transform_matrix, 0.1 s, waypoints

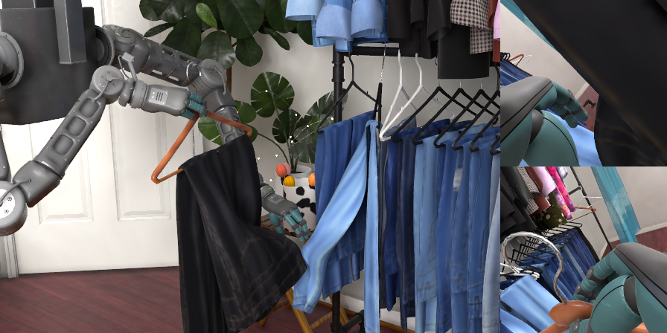R 406 73 946, 20 86 -46, 98 -20 5, 13, tips 14 31 125, 24 59 126, 5 58 125, -10 43 56. L 532 366 535, 45 5 -89, -80 47 -38, 73, tips 15 -3 124, 24 -90 125, 6 -91 125, -10 -40 66. Base. Camera 1179 -1260 1192, -42 87 -25, 90 43 -2
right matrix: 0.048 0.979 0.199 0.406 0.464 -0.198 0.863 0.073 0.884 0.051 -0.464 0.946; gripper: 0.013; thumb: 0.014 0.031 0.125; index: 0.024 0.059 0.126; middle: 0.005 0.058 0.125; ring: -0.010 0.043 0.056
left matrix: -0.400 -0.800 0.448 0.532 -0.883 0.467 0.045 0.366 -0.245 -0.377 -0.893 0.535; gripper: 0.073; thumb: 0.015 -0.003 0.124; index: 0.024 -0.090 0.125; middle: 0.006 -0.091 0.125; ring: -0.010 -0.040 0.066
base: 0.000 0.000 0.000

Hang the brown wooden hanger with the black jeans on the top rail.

right matrix: 0.047 0.978 0.201 0.407 0.463 -0.200 0.863 0.072 0.885 0.053 -0.463 0.947; gripper: 0.000; thumb: 0.020 0.062 0.112; index: 0.021 0.041 0.118; middle: 0.005 0.046 0.119
left matrix: -0.401 -0.799 0.447 0.532 -0.882 0.469 0.045 0.366 -0.246 -0.376 -0.893 0.535; index: 0.024 -0.091 0.125; middle: 0.007 -0.091 0.125
